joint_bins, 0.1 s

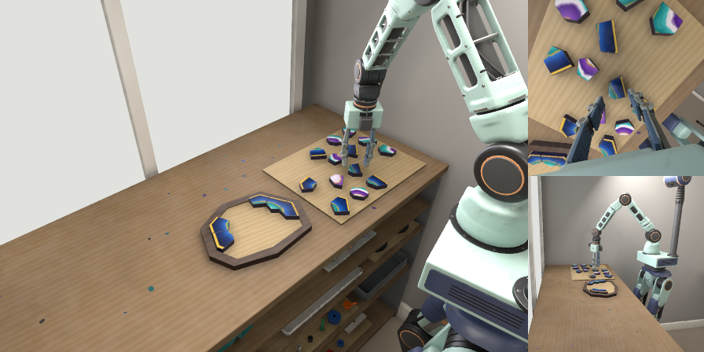R joints 19 37 -16 111 17 35 7, 422 -237 66, 0 1 -100, -79 -61 0, 54. Torso joints 432. Base. Camera 41 708 754, 49 -63 -61, -79 -61 -1

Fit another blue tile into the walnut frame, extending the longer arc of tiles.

129 129 128 128 128 127 127 100 128 128 128 128
